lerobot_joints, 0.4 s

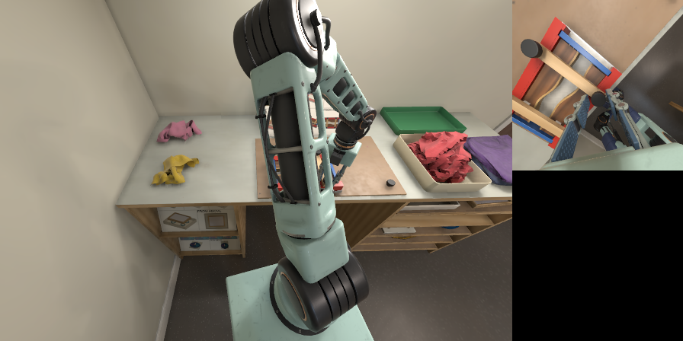R joints -12 38 -61 121 45 48 151, 353 -249 93, 0 -1 -100, -74 -68 1, 40. Torso joints 378. Base. Camera -6 117 669, 62 -15 -77, -24 -97 0
{"j1.pos": -11.9, "j2.pos": 38.0, "j3.pos": -60.8, "j4.pos": 120.6, "j5.pos": 45.5, "j6.pos": 48.2, "j7.pos": 150.8, "grip.pos": 29, "t1.pos": 377.7, "forward.pos": 0.0, "left.pos": 0.0, "turn_left.pos": 0.0}

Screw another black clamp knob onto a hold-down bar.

{"j1.pos": -13.0, "j2.pos": 36.9, "j3.pos": -62.4, "j4.pos": 120.3, "j5.pos": 43.9, "j6.pos": 49.5, "j7.pos": 151.9, "grip.pos": 32, "t1.pos": 377.8, "forward.pos": 0.0, "left.pos": 0.0, "turn_left.pos": 0.0}
